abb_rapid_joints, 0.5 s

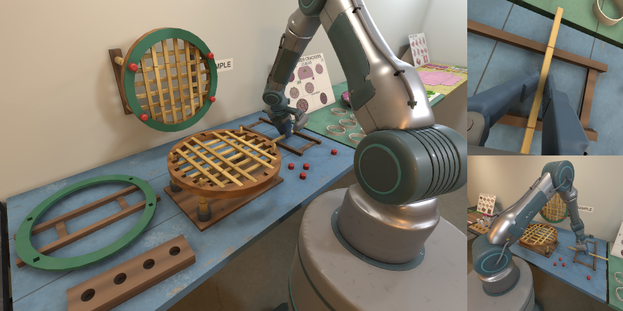R joints 17 45 103 -60 31 -64, 576 -278 26, 8 -49 -87, -98 -18 1, 12. Torso joints 160. Base. Camera -91 427 516, 71 -45 -54, -53 -85 0
MoveAbsJ [16.6,45.4,103.4,-60.1,31.1,-64.3], vmax, fine, tool0;
g_MoveTo 11.5;
Set_torso [160.5];
Set_base [0.0,0.0,0.0];

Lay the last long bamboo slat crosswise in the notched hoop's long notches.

MoveAbsJ [15.0,39.9,103.9,-51.9,36.2,-69.0], vmax, fine, tool0;
g_MoveTo 0.0;
Set_base [0.1,-0.1,0.0];
